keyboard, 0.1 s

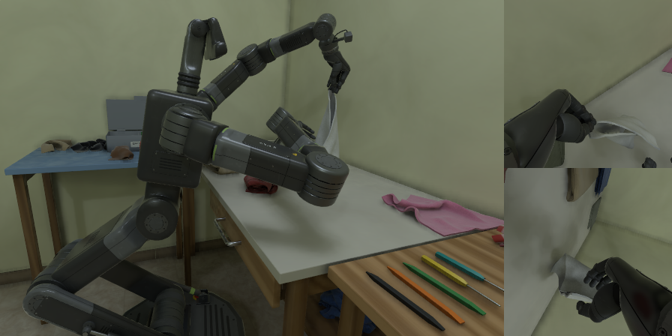R 230 185 1024, 88 41 24, -26 0 97, 35, tips 15 22 124, 21 72 125, 4 72 125, -12 73 122, -28 75 109. L 312 -14 1110, -12 99 9, -87 -7 -49, 0, tips 14 -45 123, 21 -49 125, 4 -48 125, -13 -47 122, -28 -49 110. Base. Camera 1139, 1 26 96, 100 -4 0

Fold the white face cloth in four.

R> d1 f1 w1
